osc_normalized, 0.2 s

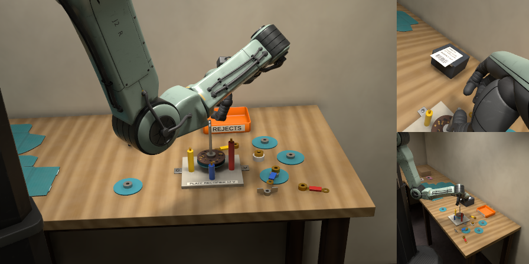R 438 213 1017, -29 10 -95, 16 99 6, 17, tips 22 31 129, 23 82 130, 8 52 90, -14 48 80. Base. Camera -135 -673 1528, 46 76 -47, 84 -54 -5

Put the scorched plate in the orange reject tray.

[-0.006, 0.009, -0.206, 0.000, 0.000, 0.000, 0.71, 0.000, 0.000, 0.000, 0.000, 0.000, 0.000, 0.000, 0.000, 0.000, 0.000, 0.000, 0.000, 0.000, 0.000, 0.000]
